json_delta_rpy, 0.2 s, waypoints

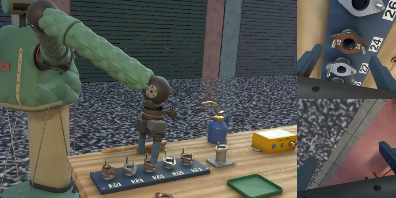R 537 75 333, 0 0 -100, 0 100 0, 110. L 596 933 67, 7 -8 -99, 71 71 0, 85. Camera 1469 1233 454, -92 -32 -22, -34 94 4

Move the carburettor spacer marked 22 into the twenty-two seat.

{"right": {"position": {"x": 0.6, "y": 0.3, "z": -0.4}, "rotation": {"roll": 0.1, "pitch": 0.0, "yaw": 0.0}}, "left": {"position": {"x": 54.8, "y": -53.5, "z": 8.2}, "rotation": {"roll": 0.3, "pitch": 0.5, "yaw": -0.1}}}
